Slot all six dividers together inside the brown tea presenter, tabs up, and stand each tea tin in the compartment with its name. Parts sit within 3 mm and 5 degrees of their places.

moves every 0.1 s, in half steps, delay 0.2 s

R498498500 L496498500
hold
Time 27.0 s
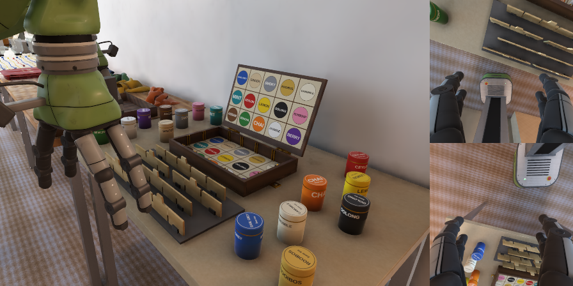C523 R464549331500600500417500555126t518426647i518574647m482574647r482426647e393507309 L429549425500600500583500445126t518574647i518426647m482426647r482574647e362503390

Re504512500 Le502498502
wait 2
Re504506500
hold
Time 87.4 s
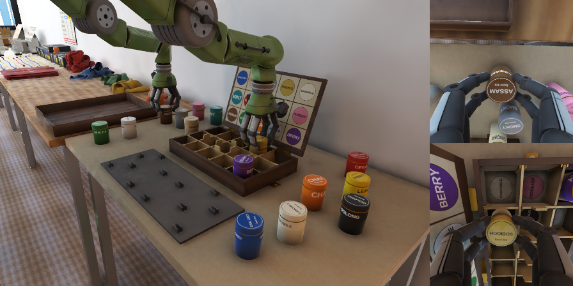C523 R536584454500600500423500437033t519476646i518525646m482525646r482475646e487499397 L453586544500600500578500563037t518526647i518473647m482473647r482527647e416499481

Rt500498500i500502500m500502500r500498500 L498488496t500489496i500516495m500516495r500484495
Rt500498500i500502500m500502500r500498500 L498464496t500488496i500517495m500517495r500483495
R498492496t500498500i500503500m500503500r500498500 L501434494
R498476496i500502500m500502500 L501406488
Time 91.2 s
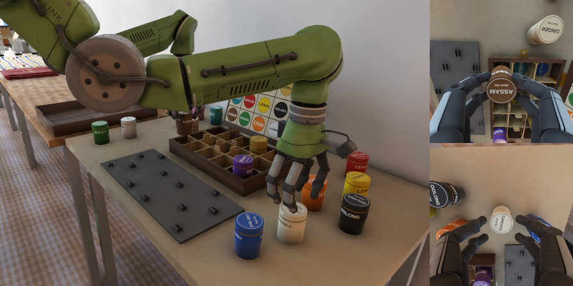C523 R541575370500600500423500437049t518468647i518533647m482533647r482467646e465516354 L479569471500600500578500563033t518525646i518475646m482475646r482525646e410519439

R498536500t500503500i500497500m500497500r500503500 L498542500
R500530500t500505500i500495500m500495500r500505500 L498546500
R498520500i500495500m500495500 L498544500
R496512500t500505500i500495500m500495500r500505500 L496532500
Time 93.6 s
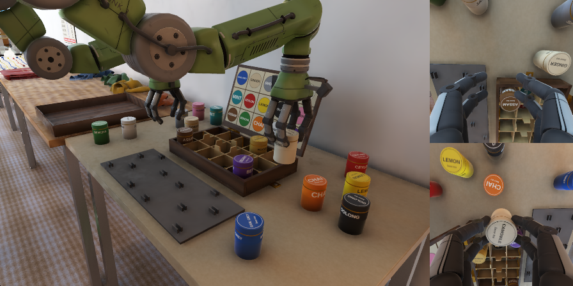C523 R544562413500600499423499437034t518475646i518525646m482525646r482475646e479509370 L462573482501600500578499563050t518533646i518467646m482467646r482533646e400522437

R507498601 L400498559
R506496585 L400498557
R502500562 L403498555
R501514532 L420498545
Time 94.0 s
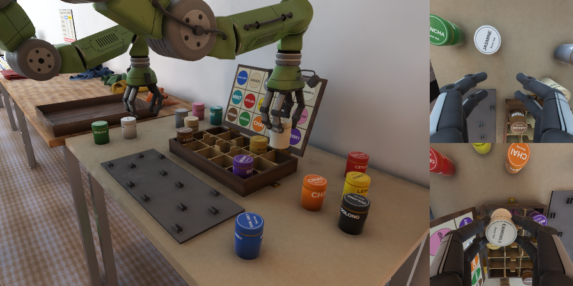C523 R546562435500600499423499437034t518475646i518525646m482525646r482475646e487503384 L441573494501600500578499563050t518533646i518467646m482467646r482533646e392523436

R499528508 L441498533
R500532496 L466508517
R501528494 L488518505
R500516496
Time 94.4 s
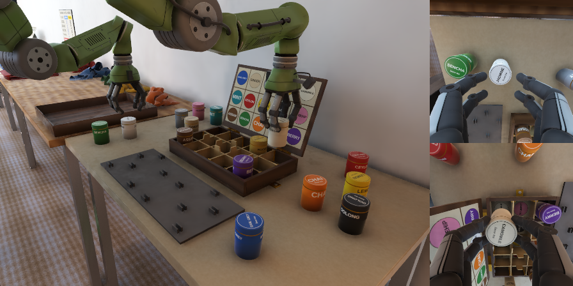C523 R546566441500600499423499437034t518475646i518525646m482525646r482475646e489500389 L426573503501600500578500563050t518533646i518467646m482467646r482533646e389523436

R500504498 L500506498
hold
hold
hold
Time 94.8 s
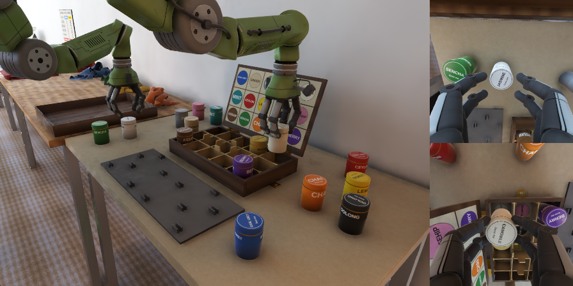C523 R547569441500600500423500437034t518475646i518525646m482525646r482475646e489501389 L426575503500600500578500563050t518533646i518467646m482467646r482533646e389523436

hold
R500498496
L500498498
hold
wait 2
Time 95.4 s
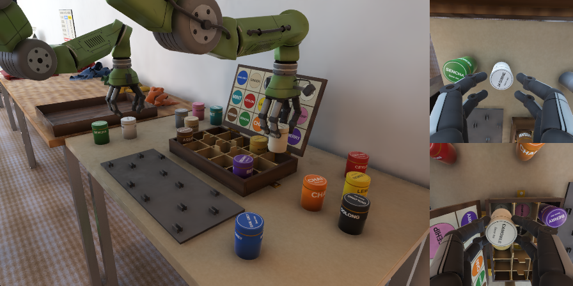C523 R547569441500600500423500437034t518475646i518525646m482525646r482475646e489501389 L426575503500600500578500563050t518533646i518467646m482467646r482533646e389523436

R498520498 L498514498
R498542498 L498528498
R498556498 L498538498
R500556500 L500536498t500498500i500503500m500502500r500498500
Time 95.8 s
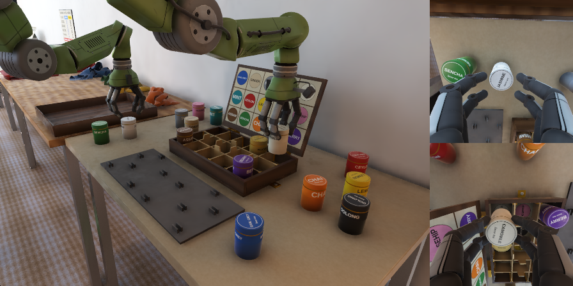C523 R547572441500600500423500437034t518475646i518525646m482525646r482475646e490501389 L426577503500600500578500563050t518533646i518467646m482467646r482533646e389523436

R498544498 L498532498t500496500i500505500m500505500r500495500
R498528498 L498522498
R498514498 L498512498t500496500i500505500m500504500r500495500
R498508498t500509498i501488497m501488497r501512497 Lt500496500i500505500m500504500r500495500
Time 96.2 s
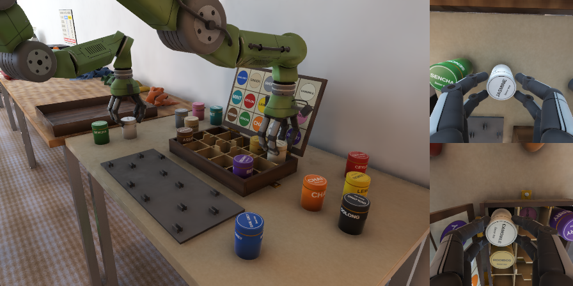C523 R547582441500600499423499437034t518475646i518525646m482525646r482475646e491501390 L426585503500600500578500563044t518530646i518470647m482470646r482530646e389524435

R498506496t500503499i500496499m500496499r500504499 Lt500496500i500505500m500504500r500495500
R498502498t500499500i500501500m500501500r500499500 Lt500501500i500501500m500504500r500499500
Ri500501500m500501500 Li500499500m500504500r500501500
Rt500498500i500501500m500501500r500498500 L500496498t500496499i500507498m500505499r500494498
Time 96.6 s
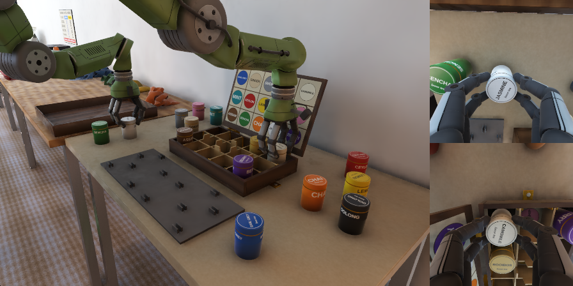C523 R547584441500600500423500437035t519474646i518526646m482526647r482475646e491501391 L426586503500600500578500563038t518527646i518474647m482474646r482526647e389524435

R498502498t500498500i500502500m500502500r500498500 L500476498t500491498i500513497m500511497r500487497
R498498498t500497500i500502500m500502500r500497500 L500452498t500490498i500513497r500486497
R498484498i500502500m500502500r500498500 L504422496i500513496m500512496
R498466498t500499500r500499500 L511404489t500491498i500515496m500514496r500486496e509492513
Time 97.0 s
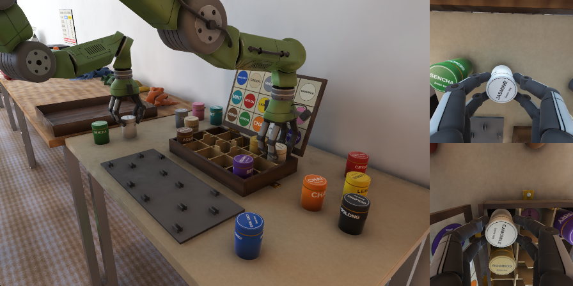C523 R547584441500600500423500437040t519472647i518528647m482528647r482472646e491501391 L426583503500600500578500563036t519526646i518475646m482476646r482525646e389524435

R498450496 L533406471t500490497i500517495m500515495r500484495e513494511
R501444492t500498500i500503500m500503500r500497500 L555426451t500489497m500516495r500483495
R509460469t500497500i500504500m500504500r500496500 L574456436
R518482439i500503500m500503500 L585482429m500515495
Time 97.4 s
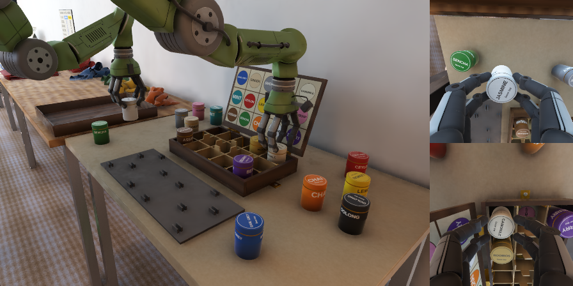C523 R547577441501600500423500437043t519470647i518529647m482529647r482471646e490502389 L430565499500600501577499563034t519526646i518476646m482476646r482525646e390523436

R526496414 L587496426
R529498402 L587498424
R529498398 L587498424
R529496398 L587498424
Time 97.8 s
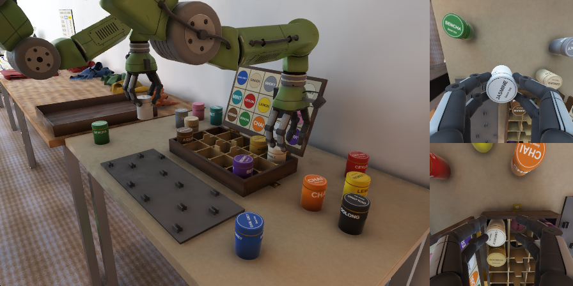C523 R551573428501600500423501437049t519467647i518532647m482532647r482467646e489505383 L447562486500600501578500563034t519526646i518476646m482476646r482525646e393522435

R529496400 L585498425
R529496404 L585500425
R523496422 L587498428
R517498443 L587498426
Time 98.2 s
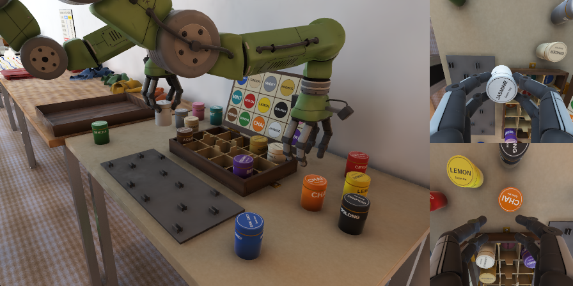C523 R557573407500600500423501437049t519467647i518532647m482532647r482467646e488508373 L465562470499600501578500563034t519526646i518476646m482476646r482525646e399522435

R507508468 L587498426
R501518488 L585498427
R496514500 L585498427
R496504502500500500500 L585496427
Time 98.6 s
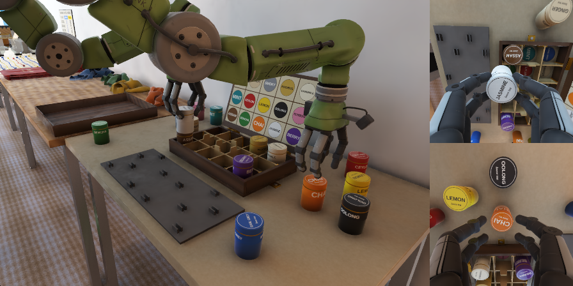C523 R561574397500600500423500437049t519467647i518532647m482532647r482467646e489509368 L483562456499600501578500563034t519526646i518476646m482476646r482525646e411520434

L585496427
L581496429
L568498440
L550500454
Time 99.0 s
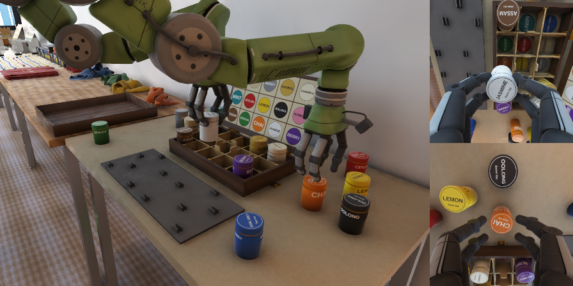C523 R561575397500600500423500437049t519467647i518532647m482532647r482467646e489509368 L501562441499600501578501563034t519526646i518476646m482476646r482525646e425515432

L526514476
L507528493
L496532500
L496526502
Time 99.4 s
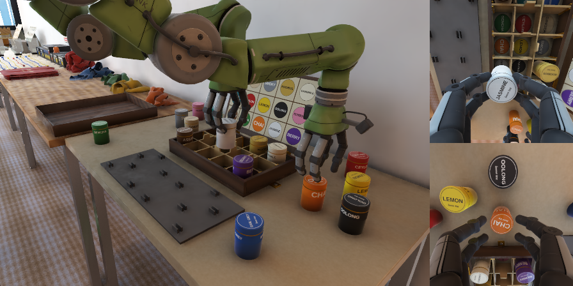C523 R561575397500600500423500437049t519467647i518532647m482532647r482467646e489509368 L510564433499600501578500563034t519526646i518476646m482476646r482525646e434510429

L496514502
L498504500
hold
hold
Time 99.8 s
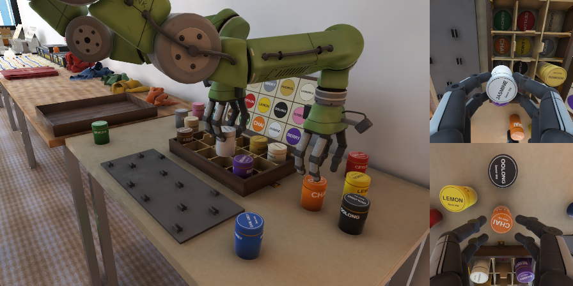C523 R561575397500600500423500437049t519467647i518532647m482532647r482467646e489509368 L510569433500600500578500563034t519526646i518476646m482476646r482525646e433510429

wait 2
R496498502 L496498502
R496498502 L494498503
R496498502
hold
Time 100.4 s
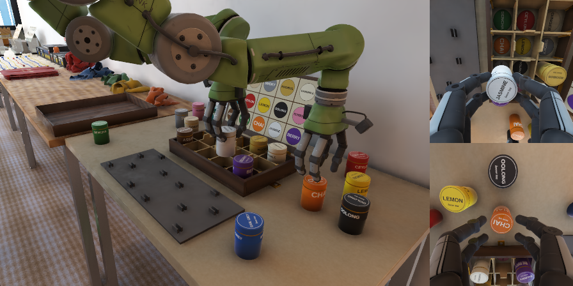C523 R561575397500600500423500437049t519467647i518532647m482532647r482467646e489509368 L510569433500600500578500563034t519526646i518476646m482476646r482525646e433511429

hold
hold
R496512500 L498508500
R496526502 L496518498
R496534502 L496534498
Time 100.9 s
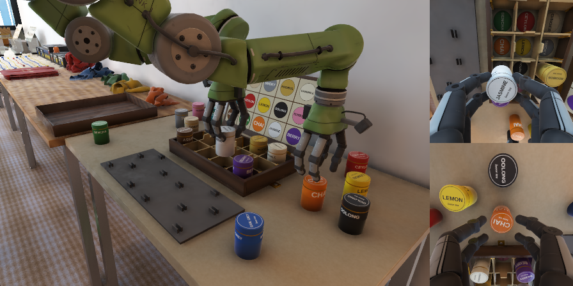C523 R561575398500600500423500437049t519467647i518532647m482532647r482467646e489509368 L510569434500600500578500563034t519526646i518476646m482476646r482525646e433511429

R498532502t500503500i500497500m500497500r500502500 L496542500
R498526500t500505500i500495500m500495500r500505500 L496546500
R498518500m500495500 L496542500
R496510500t500505500i500495500m500495500r500505500 L498532500
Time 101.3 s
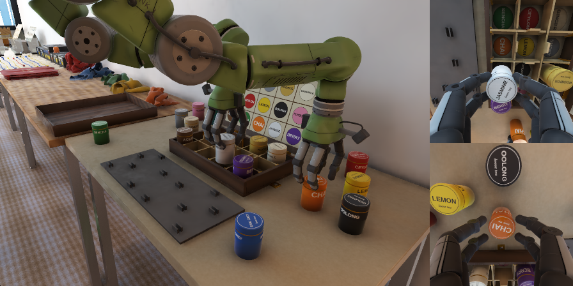C523 R560582398500600500423500437049t519468647i518532647m482532647r482467646e489510368 L510575433500600500578500563034t519526646i518476646m482476646r482525646e433511429

R496504500t500505500i500495500m500495500r500505500 L496522500
Rt500505500i500495500m500495500r500505500 L498512500
Rt500499500i500501500m500499500r500505500 L498508500t499492497i501513496m501511497r501487496
Rt500503499i500495499m500495499r500504499 Lt500497499i500504499m500504499r500496499
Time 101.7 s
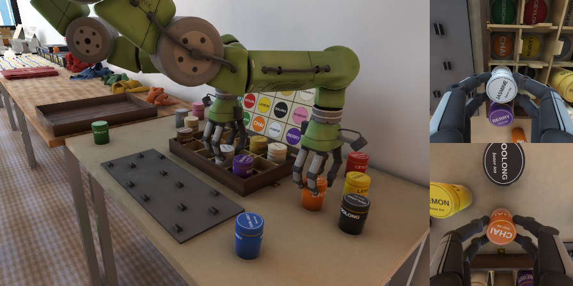C523 R560585398500600500423500437037t519474647i518527647m482527647r482473646e490510368 L510583433500600500578500563034t519526646i518476646m482476646r482525646e433511429

R496496500t500508498i500488497m500488497r500510497 L496502502t500501500i500499500m500499500r500501500
R498480500t500510497i500487496m500487496r500511496 Lt500501500i500499500m500499500r500501500
R498458500r500511497 Lt500502500i500499500m500499500r500502500
R495434506 Lt500502500i500498500m500498500r500502500
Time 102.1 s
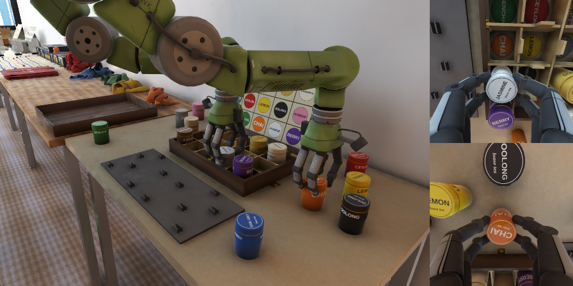C523 R560585398500600500423500437035t519475647i518526647m482526647r482475647e490510368 L510584433500600500578500563036t519526646i518474646m482475646r482526647e433511429

R489424511i500488497m500488497r500511497 L496498500t500503500i500498500m500498500r500502500
R482422522t499510497i500486496m500486496r500513496 L496484500t500502500i500498500m500498500r500502500
R475430536i500485495m500484495r500515495 L498468500t500501500r500501500
R463444553t499511497i500484495r500516495 L498450502t500499500i500499500r500501500
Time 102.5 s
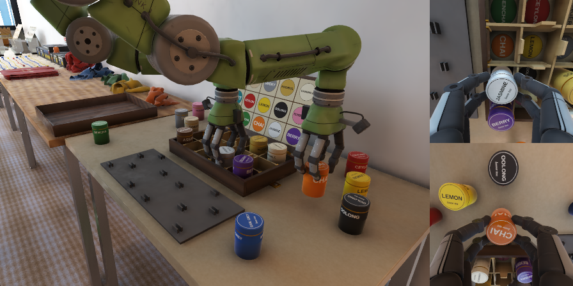C523 R560574399500600500423501437034t519475646i518525646m482525646r482475646e488509368 L510584433500600500578500563041t519529646i518472647m482473646r482528647e433511429

R456458564 L494446503t500502500i500496500m500496500r500503500
R449476574 L472462522t500503500i500496500m500495500r500504500
R447488579 L448484541r500503500
R440496589 L428496560
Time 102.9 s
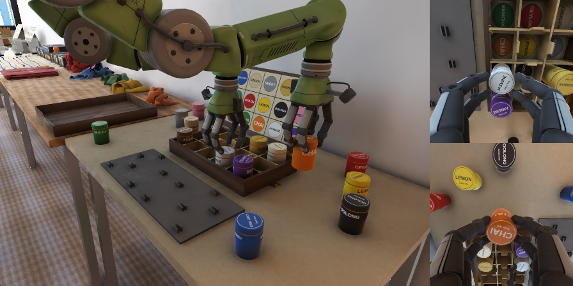C523 R553562408501600500423501437033t518475646i518525646m482525646r482475646e485507371 L510576434500600500578499563044t519530646i518471647m482471646r482530647e432512429

R433496596 L417498569
R431498598 L413500572
R431498596 L413502572
R433498596 L413500572
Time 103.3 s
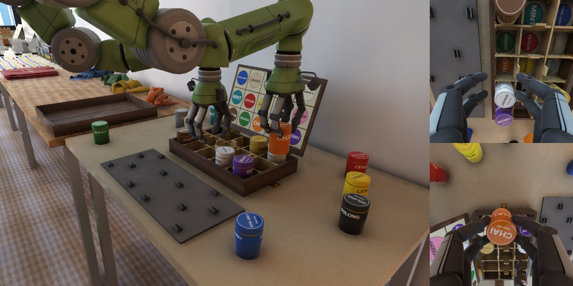C523 R542561426500600500423500437033t518476646i518525646m482525646r482475646e482507378 L497573444501600500578499563049t519533646i518468647m482467646r482533647e421518432

R435498596 L413500570
R435498598 L415500571
R435498595 L415502571
R445496577 L415500573500498502500
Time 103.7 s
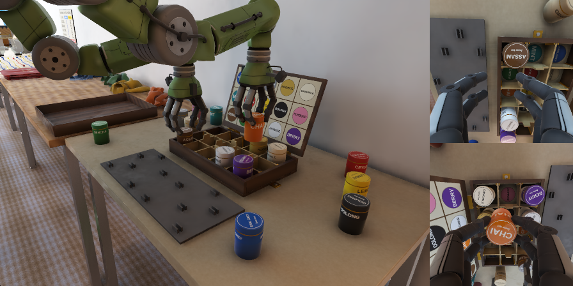C523 R528561446500600499423500437033t518476646i518525646m482525646r482475646e479505388 L480573459501600500578499563049t519533646i518468647m482467646r482533647e407522434

R459496556 L415500573
R479496530 L415498571
L415500569
L417498569
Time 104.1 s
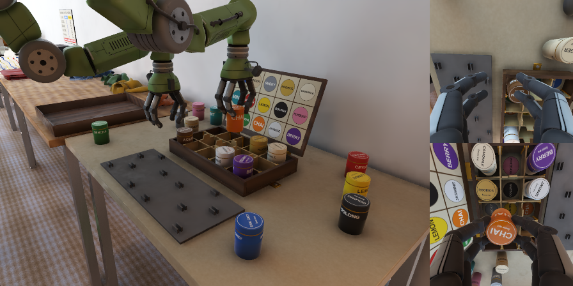C523 R517561463500600499423500437033t518476646i518525646m482525646r482475646e476502397 L463573474501600499577500564049t519533646i518468647m482467646r482533647e397524434

L415500569e484506505
L415498569e487506509
L415500571e491502511
R498498498 L417498571e494496518
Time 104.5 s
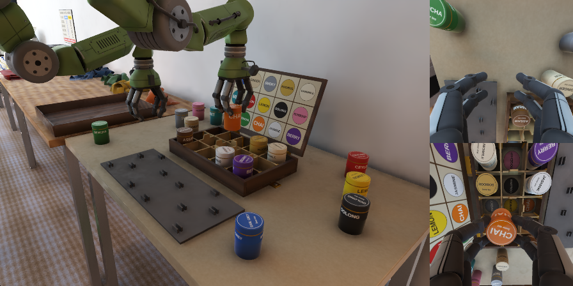C523 R517561464500600500423500437033t518476646i518525646m482525646r482475646e476501398 L446573488501600499577500564049t519533646i518468647m482467646r482533647e392524434

L419498569e498496522
L433498556e498498522
L450500540e500498518
L472498520e501498510
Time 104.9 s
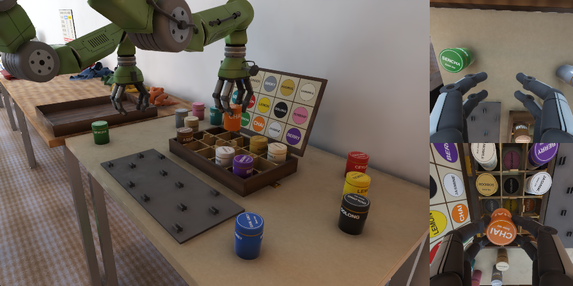C523 R517561464500600500423500437033t518476646i518525646m482525646r482475646e476502398 L429573502501600499577500564049t519533646i518468647m482467646r482533647e390524437

L489498507e502498504
Le502500502
hold
L500498496
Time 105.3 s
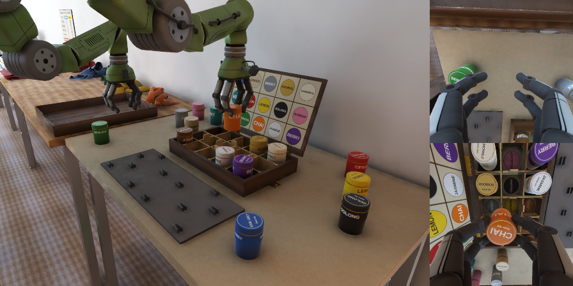C523 R516561464500600500423500437033t518476646i518525646m482525646r482475646e476502398 L422573508500600499577500564049t519533646i518468647m482467646r482533647e390524439

hold
R500498496
hold
hold
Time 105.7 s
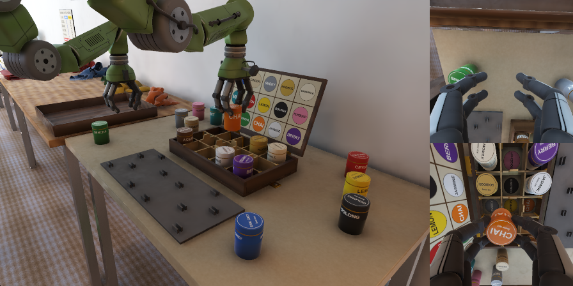C523 R517561464500600500423500437033t518476646i518525646m482525646r482475646e476502398 L422573508500600500577500564049t519533646i518468647m482467646r482533647e390524439

R500498496
hold
hold
B496500499
B484498498
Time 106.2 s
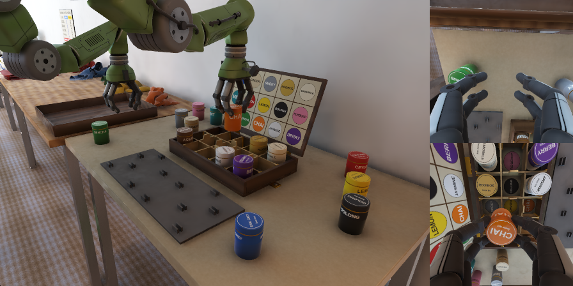C523 R517561464500600500423500437033t518476646i518525646m482525646r482475646e476502398 L422573508500600500577500564049t519533646i518468647m482467646r482533647e390524439

B467497496
B455495495
B451495494
B457496495
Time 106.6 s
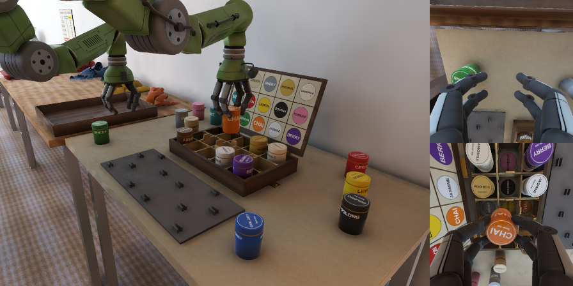C523 R514563460500600499422499437033t518476646i518525646m482525646r482475646e472502393 L420574505499600499577501563050t519533646i518468647m482467646r482533647e386524435

B470498496
hold
hold
hold
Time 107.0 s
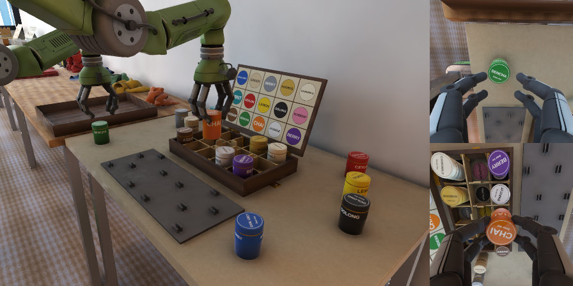C523 R500560443501600501421501438033t518476646i518525646m482525646r482475646e460502380 L406572489501600501578499562050t519533646i518468647m482467646r482533647e375524423

hold
hold
hold
hold
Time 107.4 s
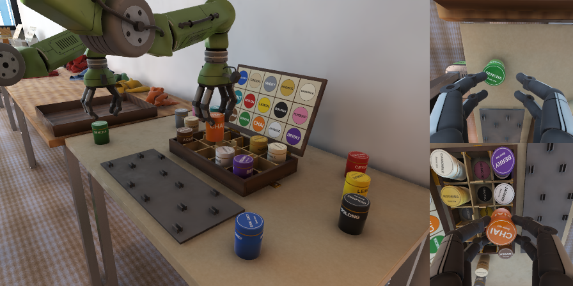C523 R504563446499600499421499438033t518476646i518525646m482525646r482475646e461502380 L410574492499600499578501562050t519533646i518468647m482467646r482533647e375524423

hold
hold
hold
R495504510500498500500
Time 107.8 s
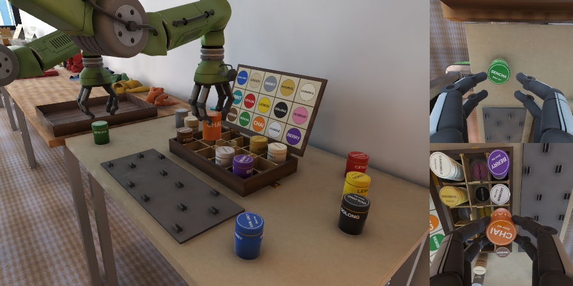C523 R501561444500600500421501438033t518476646i518525646m482525646r482475646e460502379 L407573490500600500578500562050t519533646i518468647m482467646r482533647e374524422

R485504513500496500500
R483512509
R490524501
R496530498
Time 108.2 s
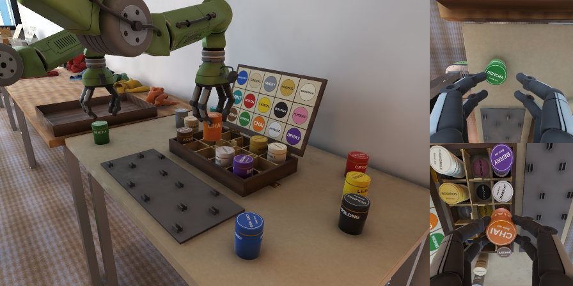C523 R501562447500600500422500437033t518476646i518525646m482525646r482475646e460502381 L409574491500600499578501562050t519533646i518468647m482467646r482533647e375524423

R500526498
R502514498
hold
hold
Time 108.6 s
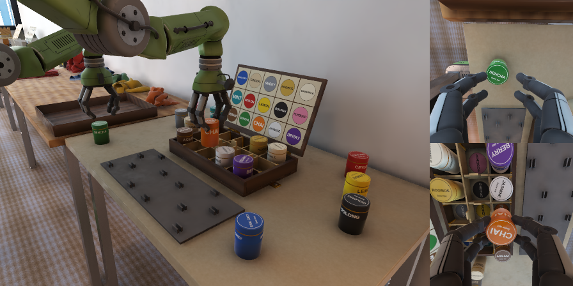C523 R500568447500600500422500437033t518476646i518525646m482525646r482475646e460502381 L408573491500600500578500562050t519533646i518468647m482467646r482533647e375524423

R498498496
Ri499484496m499483495r499515496 L496500496
R498506496i499484496m499483495r499515496 L486512497
R496514496t500512496i499485495 L476526496
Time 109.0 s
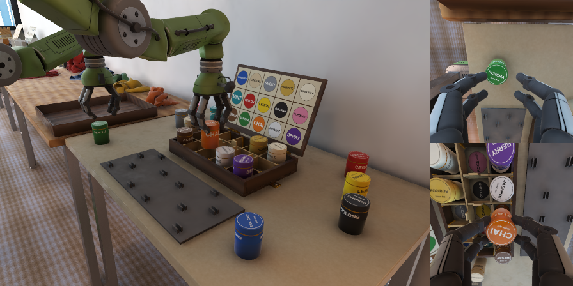C523 R500569447500600500422500437033t518476646i518525646m482525646r482475646e460502381 L408573491500600500578500562050t519533646i518468647m482467646r482533647e375524423

R496530496 L480532496
R498540496 L492532497
R498546496 L498528498
R500544498 L500528496t500498500i500503500m500502500r500497500
